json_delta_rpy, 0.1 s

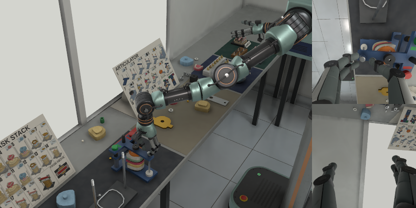R 475 -244 1134, 97 4 -25, -7 99 -12, 126, tips 0 -75 146, 12 74 147, -12 74 147. L 416 717 968, -3 -2 -100, 100 -6 -3, 22, tips 0 20 145, 12 -19 146, -12 -19 147. Base. Camera -252 1606 2019, 46 -66 -59, -82 -58 0

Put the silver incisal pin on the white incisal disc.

{"right": {"position": {"x": -0.4, "y": 0.2, "z": 0.2}}, "left": {"position": {"x": -0.5, "y": -0.8, "z": 14.1}, "grip": 0.44, "thumb": {"thumb_x": 0.0, "thumb_y": 7.0, "thumb_z": 0.0}, "index": {"index_x": 0.0, "index_y": -6.7, "index_z": 0.0}, "middle": {"middle_x": 0.0, "middle_y": -6.7, "middle_z": 0.0}}}
